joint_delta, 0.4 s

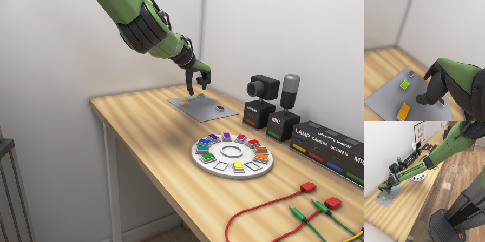R joints -1 38 75 -43 61, 471 -522 914, 17 -9 -98, 65 -74 17, 30, tips 15 16 124, 15 78 126, 6 43 74, -10 40 66. Torso joints 897. Base. Camera -573 -473 1245, 91 1 -41, 2 -100 3

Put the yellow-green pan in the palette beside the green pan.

R632432367447479499t500500500i500500500m500500500r500500500 B500500500
